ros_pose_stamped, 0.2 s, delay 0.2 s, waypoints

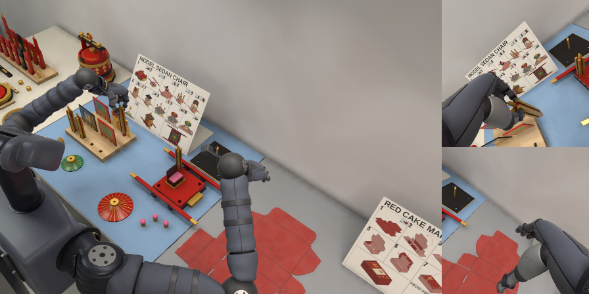R 541 -300 372, 0 0 -100, 100 0 0, 96, tips 15 -12 123, 21 106 124, 4 106 125, -13 107 122, -28 104 102. L 561 298 301, 0 0 -100, -100 0 0, 6, tips 15 -31 124, 16 -59 125, 7 -45 63, -11 -42 56, -22 -41 51. Camera -124 -688 1353, 55 41 -73, 64 -77 6
right_pose: {position: {x: 0.5405, y: -0.2996, z: 0.3719}, orientation: {x: 0.707, y: 0.707, z: -0.001, w: 0.000}}
right_gripper: {position: 0.0960}
right_thumb: {thumb_x: 0.0150, thumb_y: -0.0120, thumb_z: 0.1231}
right_index: {index_x: 0.0211, index_y: 0.1056, index_z: 0.1242}
right_middle: {middle_x: 0.0039, middle_y: 0.1063, middle_z: 0.1253}
right_ring: {ring_x: -0.0125, ring_y: 0.1067, ring_z: 0.1216}
right_little: {little_x: -0.0282, little_y: 0.1044, little_z: 0.1022}
left_pose: {position: {x: 0.5606, y: 0.2981, z: 0.3012}, orientation: {x: -0.706, y: 0.708, z: 0.001, w: 0.000}}
left_gripper: {position: 0.0063}
left_thumb: {thumb_x: 0.0152, thumb_y: -0.0308, thumb_z: 0.1241}
left_index: {index_x: 0.0157, index_y: -0.0587, index_z: 0.1252}
left_middle: {middle_x: 0.0068, middle_y: -0.0454, middle_z: 0.0631}
left_ring: {ring_x: -0.0105, ring_y: -0.0423, ring_z: 0.0561}
left_little: {little_x: -0.0219, little_y: -0.0414, little_z: 0.0514}

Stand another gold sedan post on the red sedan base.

right_pose: {position: {x: 0.5402, y: -0.2990, z: 0.3723}, orientation: {x: 0.707, y: 0.707, z: -0.001, w: 0.000}}
left_pose: {position: {x: 0.5977, y: 0.1599, z: 0.3312}, orientation: {x: -0.705, y: 0.709, z: -0.001, w: 0.000}}
left_gripper: {position: 0.0000}
left_thumb: {thumb_x: 0.0173, thumb_y: -0.0503, thumb_z: 0.1176}
left_index: {index_x: 0.0188, index_y: -0.0395, index_z: 0.1176}
left_middle: {middle_x: 0.0068, middle_y: -0.0453, middle_z: 0.0630}
left_ring: {ring_x: -0.0108, ring_y: -0.0426, ring_z: 0.0557}
left_little: {little_x: -0.0214, little_y: -0.0414, little_z: 0.0514}
